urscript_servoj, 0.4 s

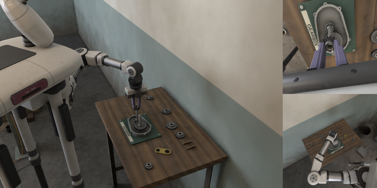R joints -30 99 84 124 79 90 31, 568 -214 154, 0 0 -100, 81 -58 -1, 19. Torso joints 671. Base. Camera -413 -872 976, 71 45 -53, 52 -85 -3
servoj([-0.5235, 1.7240, 1.4614, 2.1707, 1.3782, 1.5763, 0.5390])
rq_move(210)
set_torso([0.671])
set_base([0.000, 0.000, 0.0000])

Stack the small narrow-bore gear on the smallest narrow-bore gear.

servoj([-0.5320, 1.7153, 1.4799, 2.1655, 1.3997, 1.5684, 0.5554])
rq_move(255)
